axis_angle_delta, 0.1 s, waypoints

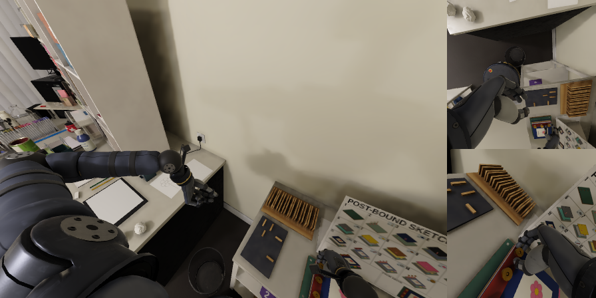R 457 -230 59, 0 -1 -100, 100 8 0, 21, tips 14 28 124, 24 64 125, 5 64 125, -10 43 56, -22 42 51. L 388 235 305, 33 -81 -49, 19 -45 87, 17, tips 15 -31 125, 24 -62 126, 6 -63 125, -10 -40 66, -21 -39 60. Base. Camera 125 41 809, 67 37 -64, 48 -88 0

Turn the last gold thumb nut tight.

right position: 0.0 0.0 0.0; rotation: 0.02 0.01 1.00 29.4; gripper: 2.1; thumb: 0.0 0.0 0.1; index: 0.0 0.0 0.0; middle: 0.0 0.0 0.0; ring: 0.0 0.0 0.0; little: 0.0 0.0 0.0
left position: 0.0 0.1 0.0; rotation: -0.38 0.37 -0.85 0.4; gripper: 1.6; thumb: 0.1 -0.1 -0.1; index: 0.0 0.0 0.0; middle: 0.0 -0.1 0.0; ring: 0.0 0.0 0.0; little: 0.0 0.0 0.0
base: 0.0 0.0 0.0
